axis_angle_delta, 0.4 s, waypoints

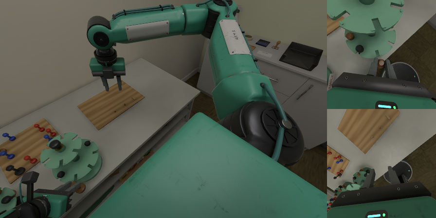R 545 -208 306, 7 8 -99, -55 -83 -11, 39. L 404 112 129, 37 -44 -82, -77 -64 0, 22. Base. Camera 108 -55 676, 44 -45 -78, -71 -70 0

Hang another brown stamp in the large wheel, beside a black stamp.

right position: 0.0 0.0 0.0
left position: 3.6 -1.2 0.0; rotation: 0.10 0.12 -0.99 0.5; gripper: 1.7
base: 0.0 0.0 0.0
